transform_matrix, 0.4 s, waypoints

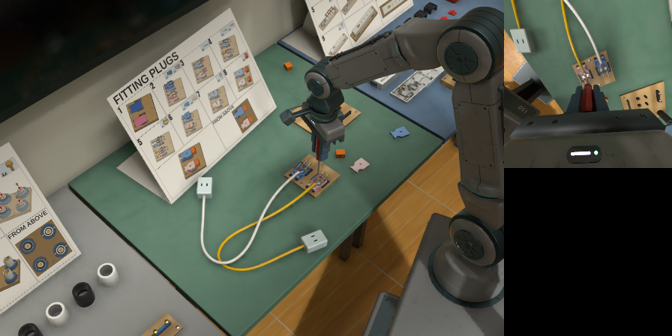R 450 -124 875, 0 0 -100, 81 -59 0, 20. Base. Camera 147 788 1932, 30 -57 -76, -90 -44 -2
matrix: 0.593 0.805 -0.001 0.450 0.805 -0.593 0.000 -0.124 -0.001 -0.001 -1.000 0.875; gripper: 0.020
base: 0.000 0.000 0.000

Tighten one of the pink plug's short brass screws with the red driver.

matrix: 0.392 0.920 -0.001 0.449 0.920 -0.392 0.000 -0.122 0.000 0.000 -1.000 0.872; gripper: 0.015
